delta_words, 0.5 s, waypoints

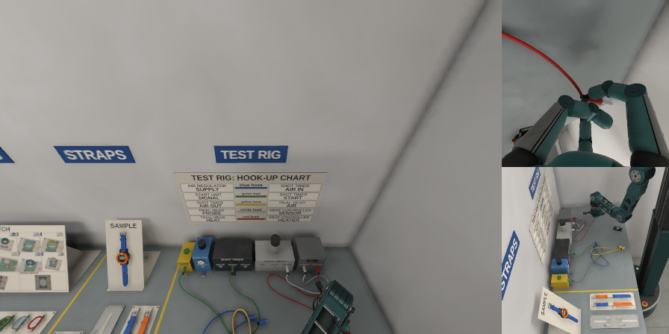R 325 817 179, 52 82 -22, 72 -57 -40, 22, tips 0 30 106, 12 7 137, -12 7 136. Base. Head 0 33. Camera 1668, 0 55 84, 100 0 0

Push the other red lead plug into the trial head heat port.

R left 59 up 21 away 36 tipaway 2 ccw 33 tipright 6 close 15i486492488m514492488 B500500500
